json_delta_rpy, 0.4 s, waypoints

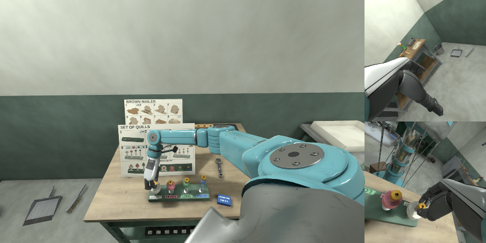R 418 -218 933, 0 0 -100, -43 90 0, 13, tips 14 32 124, 24 58 125, 6 61 125. L 329 461 1231, 1 0 -100, -87 -50 -1, 96, tips 15 12 123, 21 -106 124, 4 -106 125. Base. Head -46 36. Camera 86 -63 1542, 56 -58 -59, -72 -70 0

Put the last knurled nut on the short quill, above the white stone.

{"right": {"position": {"x": 0.1, "y": -0.4, "z": -8.4}, "grip": 0.00, "thumb": {"thumb_x": 1.8, "thumb_y": 14.0, "thumb_z": -4.0}, "index": {"index_x": -1.6, "index_y": -7.6, "index_z": -2.7}, "middle": {"middle_x": 0.3, "middle_y": -5.3, "middle_z": -1.9}}, "left": {"position": {"x": 0.1, "y": 0.1, "z": 0.0}}, "base": {"forward": -0.1, "left": -0.2, "turn_left": 0.0}, "head": {"pan": 0.1, "tilt": 0.0}}
